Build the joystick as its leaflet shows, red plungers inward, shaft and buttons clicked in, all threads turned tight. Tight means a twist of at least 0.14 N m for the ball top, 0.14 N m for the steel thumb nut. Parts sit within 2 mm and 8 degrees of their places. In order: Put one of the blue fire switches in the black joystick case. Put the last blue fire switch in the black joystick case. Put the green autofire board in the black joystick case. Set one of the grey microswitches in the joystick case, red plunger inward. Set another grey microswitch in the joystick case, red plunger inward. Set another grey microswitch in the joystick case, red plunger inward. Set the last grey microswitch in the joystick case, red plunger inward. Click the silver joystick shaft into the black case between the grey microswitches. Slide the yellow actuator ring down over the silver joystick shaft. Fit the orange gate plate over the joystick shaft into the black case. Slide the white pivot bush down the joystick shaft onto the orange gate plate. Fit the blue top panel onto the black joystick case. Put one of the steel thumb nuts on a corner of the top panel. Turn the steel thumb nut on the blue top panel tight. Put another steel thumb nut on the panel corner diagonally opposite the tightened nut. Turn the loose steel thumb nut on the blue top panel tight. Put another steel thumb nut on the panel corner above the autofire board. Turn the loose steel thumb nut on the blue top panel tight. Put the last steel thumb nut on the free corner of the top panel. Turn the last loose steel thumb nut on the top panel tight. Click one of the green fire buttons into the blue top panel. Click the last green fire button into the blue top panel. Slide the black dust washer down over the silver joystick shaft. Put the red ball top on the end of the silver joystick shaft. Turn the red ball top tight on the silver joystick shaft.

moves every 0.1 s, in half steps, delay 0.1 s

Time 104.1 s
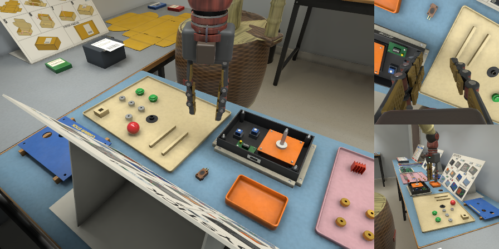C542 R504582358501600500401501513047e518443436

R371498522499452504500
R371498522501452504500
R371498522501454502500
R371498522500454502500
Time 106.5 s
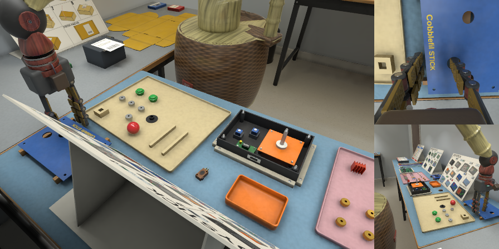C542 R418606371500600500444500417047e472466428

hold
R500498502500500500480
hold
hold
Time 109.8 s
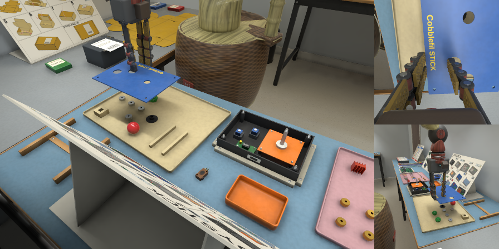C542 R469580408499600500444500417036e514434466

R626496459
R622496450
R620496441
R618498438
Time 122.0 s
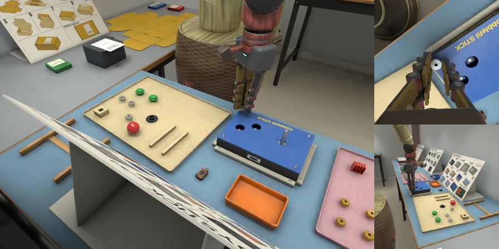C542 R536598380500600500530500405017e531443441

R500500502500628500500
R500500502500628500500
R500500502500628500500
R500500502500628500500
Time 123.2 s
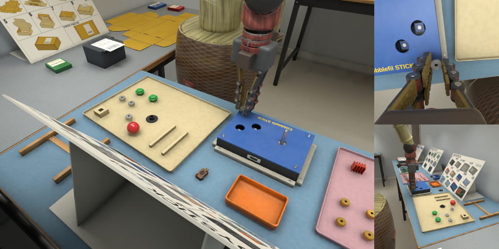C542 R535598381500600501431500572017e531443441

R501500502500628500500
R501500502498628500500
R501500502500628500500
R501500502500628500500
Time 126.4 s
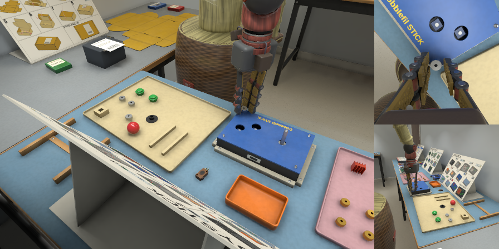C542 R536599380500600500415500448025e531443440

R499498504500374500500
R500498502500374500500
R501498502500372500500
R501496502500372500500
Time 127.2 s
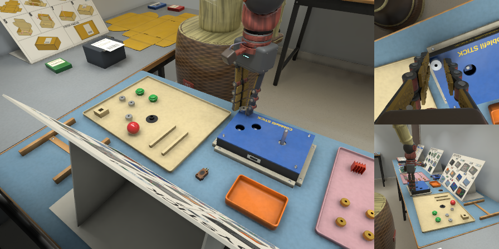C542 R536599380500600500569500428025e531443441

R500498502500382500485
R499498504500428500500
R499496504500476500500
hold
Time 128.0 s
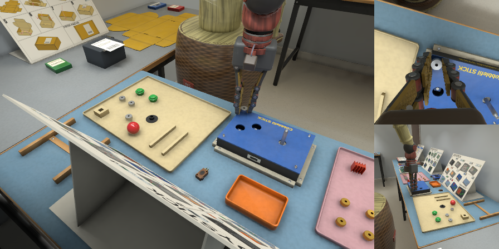C542 R536599381500600501593500463018e531443440

R500498502500626500500
R500498502500626502500
R500498500500628500500
R500498502500628500500
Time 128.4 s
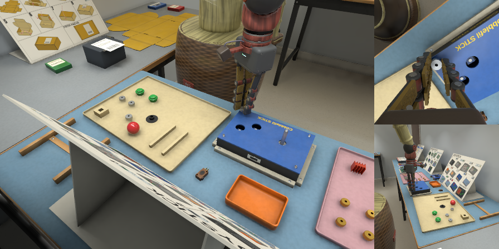C542 R536599381500600501529501404017e531443440

R500498502500626500500
R500498502500626500500
R498498501500628500500
R498498501500628500500
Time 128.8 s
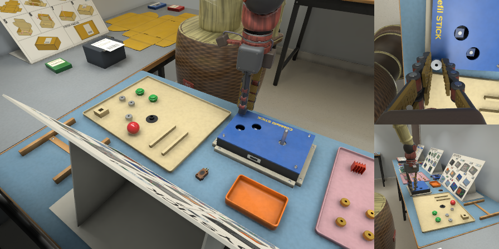C542 R536599381500600500444500417017e531443440

R500498502500626500500
R500498502500626500500
R500498502500626500500
R500498502500626500500
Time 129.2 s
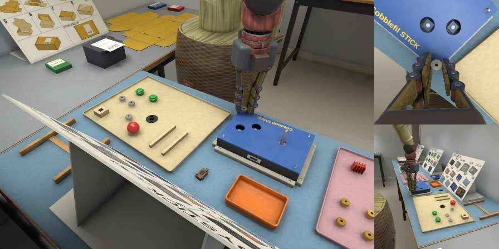C542 R536599381500600500400500493017e531443440

R499498504500628500500
R499498504500628500500
R499498504500626500500
R499498504500626500500
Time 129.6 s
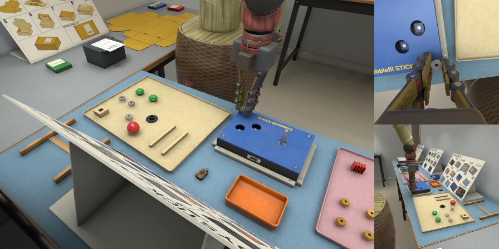C542 R536599381500600500432500573017e531443440

R499498504500628500500
R499498504500628500500
R499498504500626500500
R501498504500626500500
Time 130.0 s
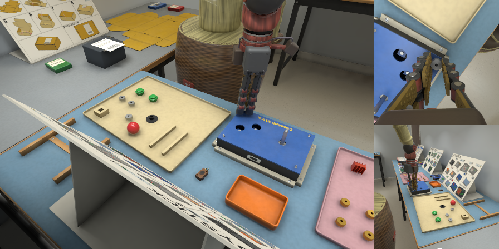C542 R536599381500600500526500597017e531443440

R501498504500626500500
R501498504500626500500
R501498504500618500500
R501498504500578500500
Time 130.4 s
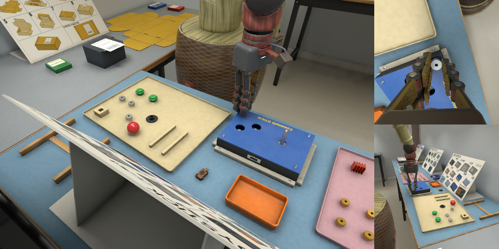C542 R536599380500600500590500543017e531443440

R501498504500532500500
hold
hold
R501498504500496500510
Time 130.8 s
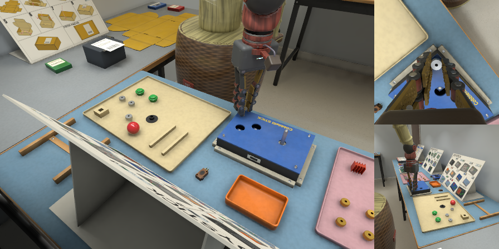C542 R536599381500600500596500529017e531443440

R501498504500492500508
hold
R501498504500488500500
R500498502500448500500
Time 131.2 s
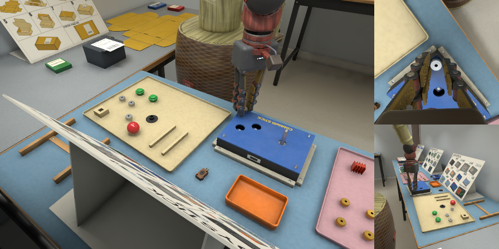C542 R536599381500600500595500532025e531443440

R498498501500404500500
R498496501500378500500
R499496504500374500500
R499496504500374500500
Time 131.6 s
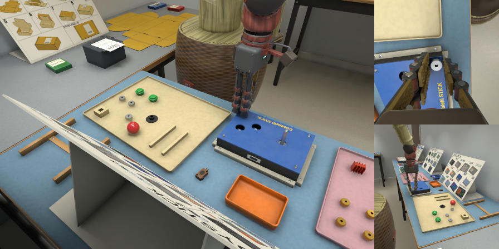C542 R536599381500600501554500584025e531443440

R500496502500374500500
R500496502500372500500
R500498502500372500500
R500498502500374500500
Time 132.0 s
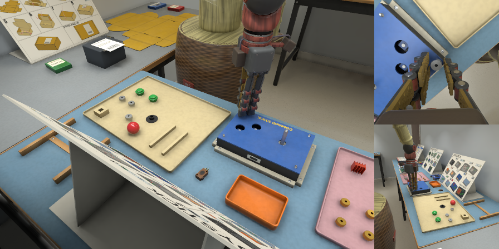C542 R536599381500600500457499590025e531443440

R500496502500374500500
R500496502500374500500
R500496502500374500500
R500498502500374500500
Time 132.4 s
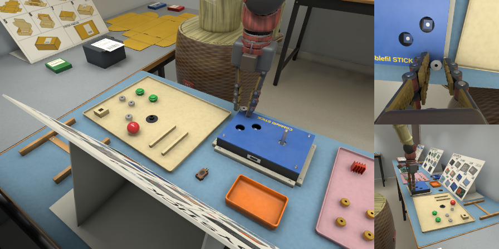C542 R536599381500600500406500535025e531443440

R500496502500372500500
R501496502500372500500
R501496502500374500500
R501498502500374500500
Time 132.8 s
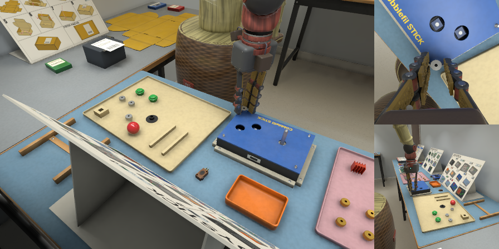C542 R536599380500600500415500448025e531443440

R500498502500374500500
R501496502500372500500
R501496502498372500500
R501496502498374500500
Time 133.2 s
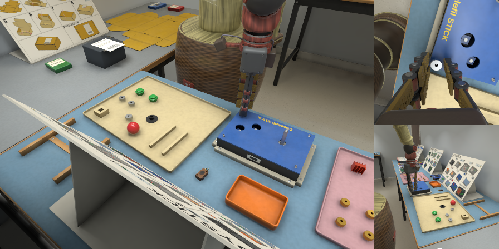C542 R536599380500600501487501401025e531443440

R499498504500374500500
R499496504500374500500
R501496502500374500500
R501496502498374500500
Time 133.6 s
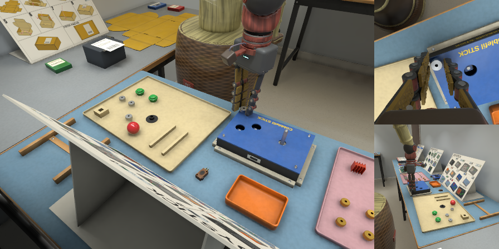C542 R536599380500600501569500428025e531443440

R501498504498382500485
R499498504500428500500
hold
R500496502500500500500
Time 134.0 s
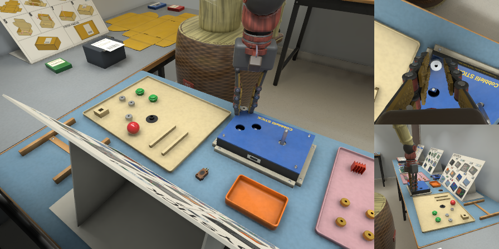C542 R536599381500600501599500485023e531443440

R501496504500510500500
R500496502500552500500
R500496502500596500500
R500496502500622500500
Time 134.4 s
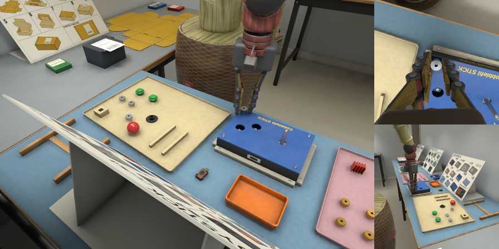C542 R536599381500600501593500462017e531443440

R500496502500626500500
R500496502500626502500
R500496502500626502500
R500496502500626500500
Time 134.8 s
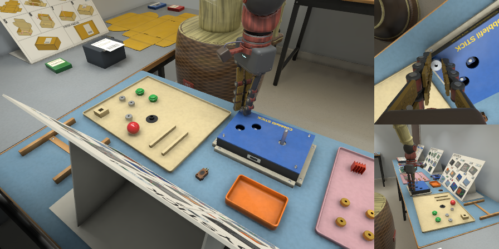C542 R536599380500600500529500404017e531443440

R500496502500628500500
R499496504500628500500
R499496504500626500500
R499496504500626500500
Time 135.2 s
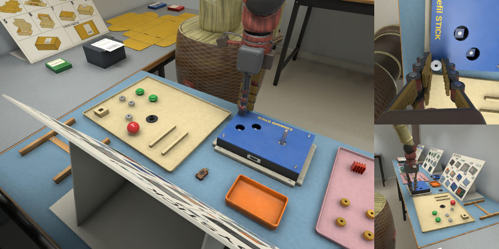C542 R536599380500600500443500418017e531443440

R499496504500628500500
R499496504500628500500
R499496504500626500500
R499496504500626500500
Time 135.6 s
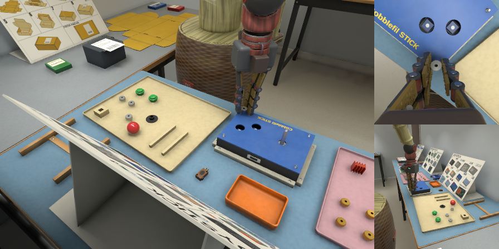C542 R535599381500600501400500493017e531443440

R499496504500626500500
R499496504500628500500
R501496504500628500500
R501496504500626500500
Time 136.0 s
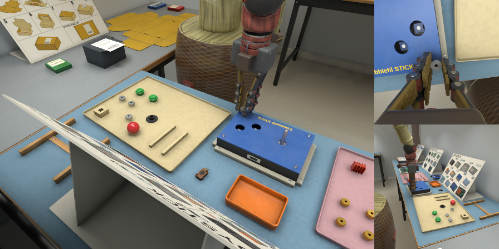C542 R535599381500600501441500581017e531443440

R501496504500626500500
R501496504500626500500
R501496502500628500500
R501496502500628500500
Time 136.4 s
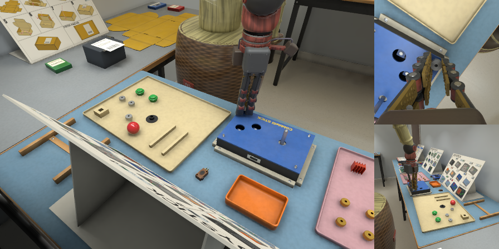C542 R536599381500600500514500599017e531443440

R501498502500626500500
R501498502500626500500
R501498502500618500500
R501498502500576500500
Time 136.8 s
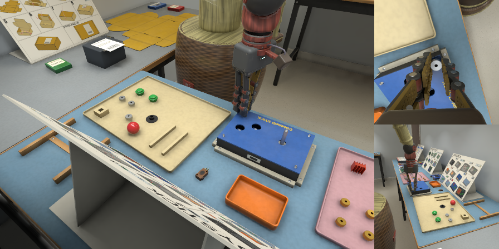C542 R536599381500600500586500551017e531443440

R501498502500532500500
hold
hold
R499496504500494500510
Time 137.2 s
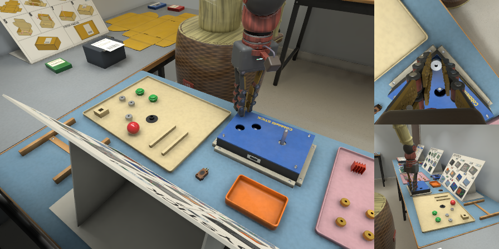C542 R536599381500600500596500529017e531443440

R499496504500492500508
R499496504500494500500
R500496502500488500500
R500496502500448500500
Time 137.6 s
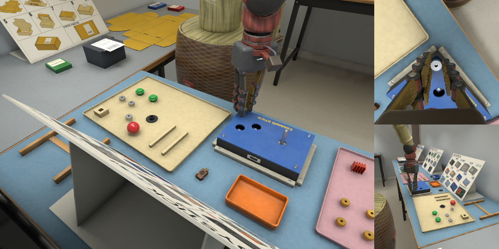C542 R536599381500600501595500533021e531443440

R500496502500404500500
R499496504500380500500
R499496504500374500500
R499496504500374500500
